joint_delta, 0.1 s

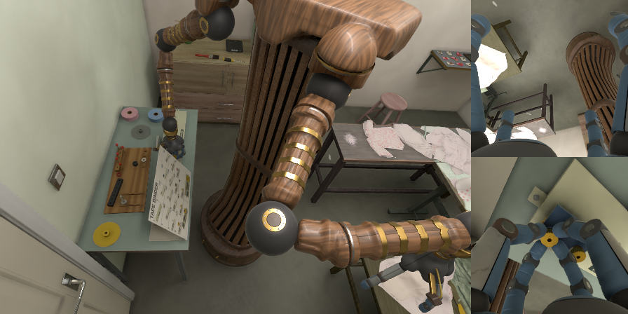R joints -86 -62 22 101 28 -45 -165, 238 -412 47, 0 0 -100, -77 -63 0, 19, tips 0 -20 179, 20 0 178, 0 19 178, -19 0 177. L joints 15 83 87 125 -86 -97 20, 218 690 602, 0 0 -100, 94 -34 0, 195, tips 0 110 179, 110 0 179, 0 -110 179, -110 0 179. Torso joints 756. Base. Camera 734 451 1339, -48 -38 -79, -71 70 10

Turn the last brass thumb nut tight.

R538513513500504482538484t500510494i487500493m500488494r512500494 L500500501500501500500500 B500500500
